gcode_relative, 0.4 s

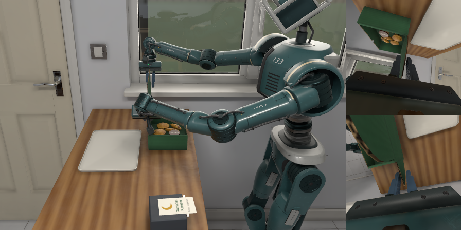R 601 -388 205, -1 19 -98, 100 0 -1, 16. L 594 -45 182, 0 -77 -64, 100 0 0, 16. Base. Camera 507 1181 765, -1 -91 -42, -100 1 1

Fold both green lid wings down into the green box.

T1 G91 G1 X0.0 Y0.0 Z0.0 A0.0 B0.0 C0.0 S8.9
T2 G91 G1 X0.0 Y0.0 Z0.0 A0.0 B0.0 C0.0 S8.8
